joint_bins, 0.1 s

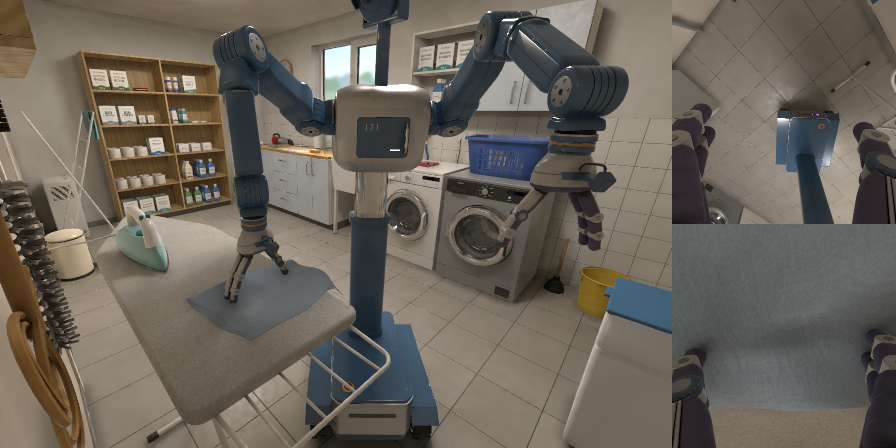R joints 126 25 108 -44 -20 62, 480 -331 893, 0 0 -100, 77 -64 0, 126, tips 0 -82 142, 12 81 144, -12 81 144. L joints 129 0 67 0 -61 90, 659 225 1089, 0 0 -100, 0 -100 0, 126, tips 0 75 145, 12 -74 147, -12 -74 147. Torso joints 817. Camera 1152 -136 1296, -94 -1 -34, -1 100 0

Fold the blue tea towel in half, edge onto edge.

127 129 125 132 127 123 255 128 128 128 128 128 128 128 128 128 128 128 128 128 128 128 255 128 128 128 128 128 128 128 128 128 128
